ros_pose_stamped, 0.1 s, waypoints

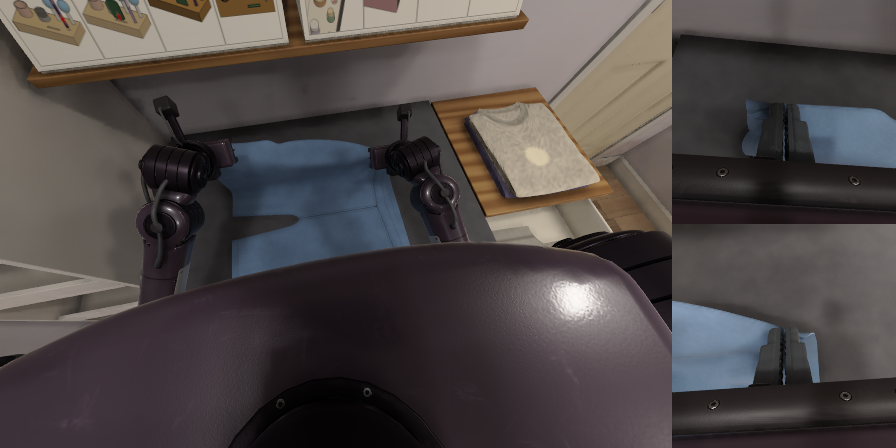R 500 -218 265, 69 -1 -72, -1 -100 0, 3. L 523 177 351, 77 -1 -63, -1 -100 0, 2. Base. Camera 110 -11 776, 38 -8 -92, -20 -98 0
right_pose: {position: {x: 0.5003, y: -0.2183, z: 0.2649}, orientation: {x: 0.928, y: -0.003, z: 0.373, w: 0.003}}
right_gripper: {position: 0.0026}
left_pose: {position: {x: 0.5234, y: 0.1769, z: 0.3509}, orientation: {x: 0.904, y: -0.004, z: 0.428, w: 0.003}}
left_gripper: {position: 0.0022}
base: {forward: 0.0000, left: 0.0000, turn_left: 0.000}

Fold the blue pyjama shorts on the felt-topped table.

right_pose: {position: {x: 0.4985, y: -0.2191, z: 0.2669}, orientation: {x: 0.926, y: -0.003, z: 0.377, w: 0.003}}
right_gripper: {position: 0.0000}
left_pose: {position: {x: 0.5183, y: 0.1775, z: 0.3551}, orientation: {x: 0.900, y: -0.004, z: 0.435, w: 0.003}}
left_gripper: {position: 0.0000}
base: {forward: 0.0005, left: 0.0006, turn_left: 0.000}
